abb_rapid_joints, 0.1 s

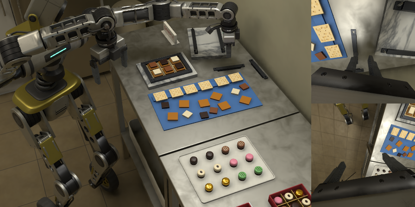R joints 136 4 -105 70 136 -97 63, 402 22 315, 0 0 -100, 0 100 0, 110. L joints 77 67 -61 46 73 -96 16, 441 630 71, 3 4 -100, -64 76 1, 30. Torso joints 397. Base. Camera 1409 -709 1329, -53 49 -69, 71 71 -4
T_ROB_R: MoveAbsJ [136.0,4.2,-104.6,70.1,136.3,-97.3,62.8], vmax, fine, tool0;
T_ROB_R: g_MoveTo 110.0;
T_ROB_L: MoveAbsJ [76.9,67.1,-60.6,46.1,72.8,-96.1,16.4], vmax, fine, tool0;
T_ROB_L: g_MoveTo 30.0;
Set_torso [397.4];
Set_base [0.0,0.0,0.0];

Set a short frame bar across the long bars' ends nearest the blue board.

T_ROB_L: MoveAbsJ [74.5,67.3,-59.7,50.6,72.2,-93.2,29.2], vmax, fine, tool0;
